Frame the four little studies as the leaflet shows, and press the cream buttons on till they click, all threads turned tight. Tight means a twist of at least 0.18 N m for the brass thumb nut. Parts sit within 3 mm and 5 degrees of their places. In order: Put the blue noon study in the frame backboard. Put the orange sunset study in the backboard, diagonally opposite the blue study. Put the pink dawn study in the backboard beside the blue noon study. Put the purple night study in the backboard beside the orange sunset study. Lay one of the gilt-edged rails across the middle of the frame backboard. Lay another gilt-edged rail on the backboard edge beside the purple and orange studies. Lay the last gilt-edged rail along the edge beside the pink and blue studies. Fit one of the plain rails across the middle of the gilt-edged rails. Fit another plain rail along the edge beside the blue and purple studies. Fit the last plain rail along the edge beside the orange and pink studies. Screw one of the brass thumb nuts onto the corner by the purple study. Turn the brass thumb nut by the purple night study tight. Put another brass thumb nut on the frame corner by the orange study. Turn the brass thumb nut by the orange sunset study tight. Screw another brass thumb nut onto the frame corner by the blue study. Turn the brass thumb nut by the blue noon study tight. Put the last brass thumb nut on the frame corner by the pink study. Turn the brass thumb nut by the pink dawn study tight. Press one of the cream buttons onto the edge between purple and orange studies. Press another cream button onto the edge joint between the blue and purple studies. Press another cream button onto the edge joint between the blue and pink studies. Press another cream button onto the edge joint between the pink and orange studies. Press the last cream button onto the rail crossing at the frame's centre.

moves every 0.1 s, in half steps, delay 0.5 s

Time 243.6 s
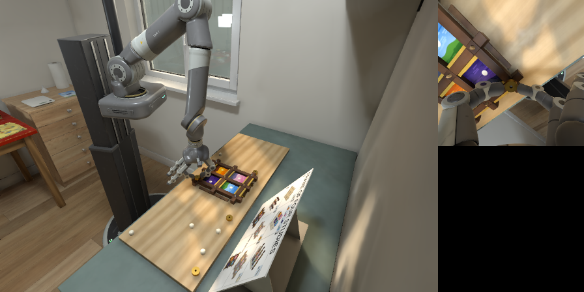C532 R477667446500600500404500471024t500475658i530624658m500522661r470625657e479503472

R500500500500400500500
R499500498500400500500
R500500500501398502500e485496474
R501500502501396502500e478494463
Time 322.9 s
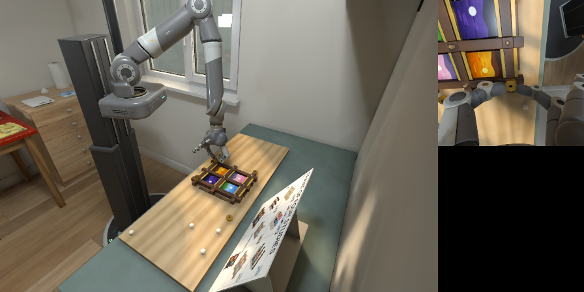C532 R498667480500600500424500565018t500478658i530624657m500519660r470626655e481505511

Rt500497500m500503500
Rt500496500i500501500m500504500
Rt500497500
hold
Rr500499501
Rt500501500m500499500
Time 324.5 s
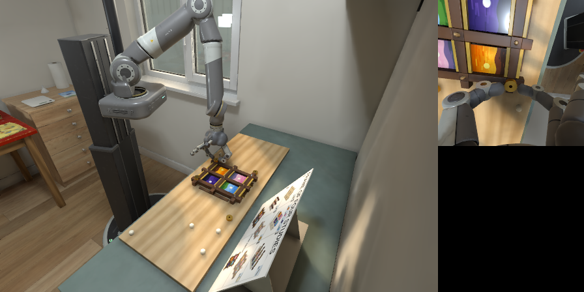C532 R498667480500600500409500541023t500475658i530625657m500522660r470625657e482504507

R500500500500392500500
R500500500500394500500
R500500500500394500500
R499498498500392500500
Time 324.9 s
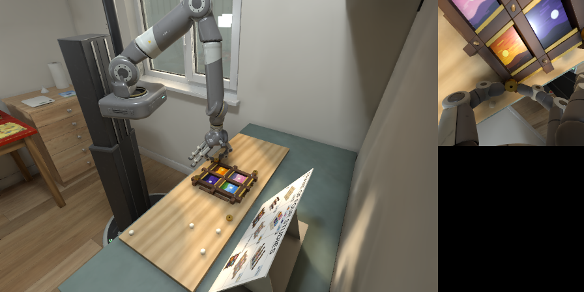C532 R498667480500600500408500461023t500475658i530625657m500522660r470625657e481502497

R500498500501392502500
R500500500501394502500
R500500500500394500500
R499500498500394500500
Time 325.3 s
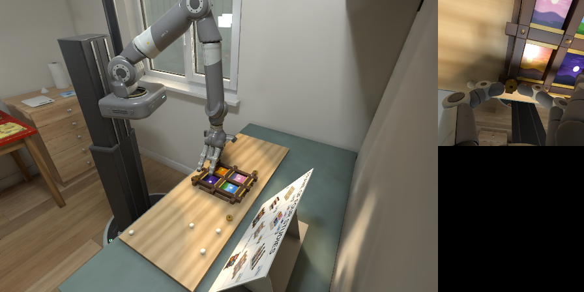C532 R498667480500600500467500406023t500475658i530625657m500522660r470625657e481501489

R499500498500392500500
R500500500500392500500
R500500500500392500500
R500500500500394500500
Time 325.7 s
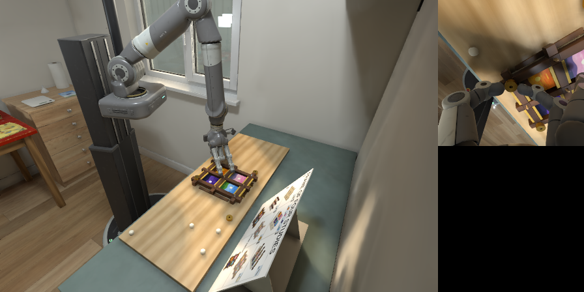C532 R498667480500600500548500412023t500475658i530625657m500522660r470625657e480501485

R500500500500394500500
R500500500500392500500
R499498498500392500500
R499498498498392501500
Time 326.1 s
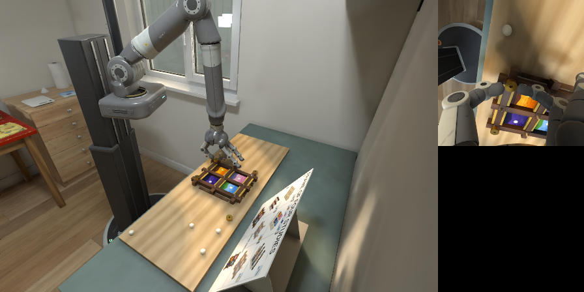C532 R498667480500600500597500477023t500475658i530625657m500522660r470625657e480501482

R500500500498392501500
R501500502500392500500
R500500500500394500500e491504460
R499500498500394500500
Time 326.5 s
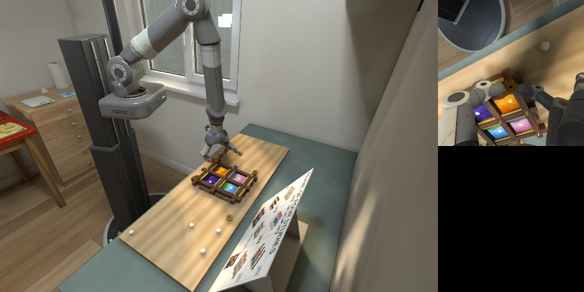C532 R498667480500600500583500556023t500475658i530625657m500522660r470625657e479501478

R500500497500392500500
R500500500500392500500
R500500500500396500500
R500500500500404500500
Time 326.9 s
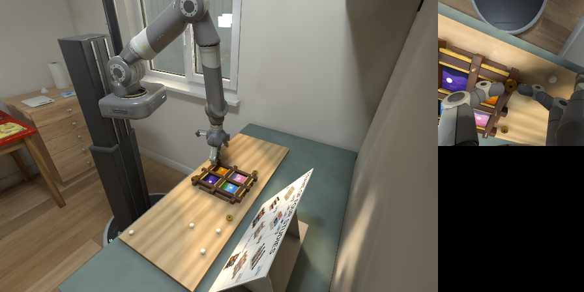C532 R498667480500600500513500599023t500475658i530625657m500522660r470625657e478501473

R502500499500420500500
R500500500500440500500
R500500500500470500500
R500500500
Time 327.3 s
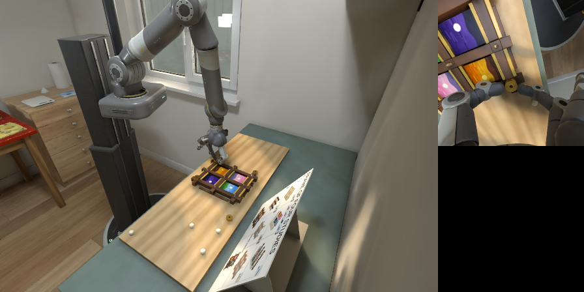C532 R498667480500600500436500577023t500475658i530625657m500522660r470625657e476502464

hold
hold
Rt500505500m500495500
hold
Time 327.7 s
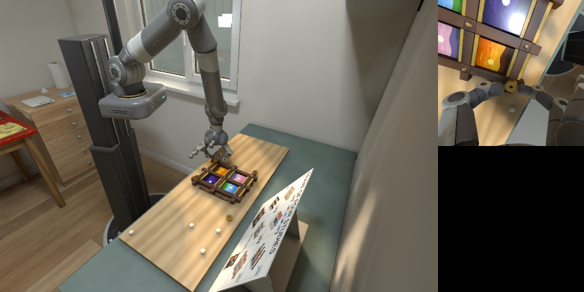C532 R498667480500600500403500525023t500475658i530625657m500522660r470625657e475504458

Rm500495500
Rt500500499m500497498
Rt500506496i500496504m500487493r500497502
Rt500511493i500493506m500480488r500494506
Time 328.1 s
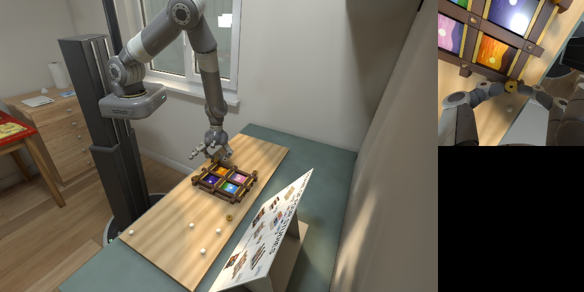C532 R498667480500600500402500522023t500476658i530625657m500522660r470625657e475504458

Rt500510494i500493506m500482490r500493506
Rt500511494i500492506m500480490r500492506
Rt500512493i500492506m500480489r500492506
Ri500492506m500479489r500492506
Rt500513493i500492505m500478488r500492505
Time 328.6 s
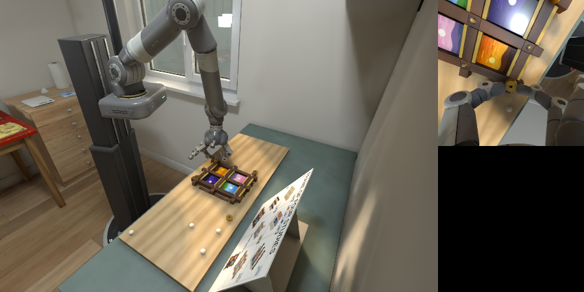C532 R498667480500600500402500522018t500478658i530624657m500520660r470624658e475504458

Ri500511491r500512490
Ri500512491r500513490
Ri500513490r500513489
Ri500508493r500507494
